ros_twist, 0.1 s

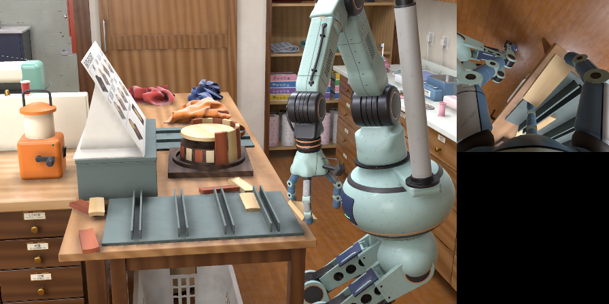R 204 360 56, -10 0 -100, 98 16 -10, 114, tips 0 -59 148, 59 29 148, -62 31 148. Base. Camera 464 1737 633, -4 -95 -30, -100 4 0

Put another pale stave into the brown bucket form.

twist: {linear: {x: 0.128, y: -0.076, z: 0.048}, angular: {x: 0.03, y: 0.10, z: 0.43}}
gripper: {position: 0.099}
thumb: {thumb_x: 0.000, thumb_y: 0.000, thumb_z: 0.000}
index: {index_x: 0.000, index_y: 0.000, index_z: 0.000}
middle: {middle_x: 0.000, middle_y: 0.000, middle_z: 0.000}
cmd_vel: {linear: {x: 0.000, y: 0.000}, angular: {z: 0.00}}
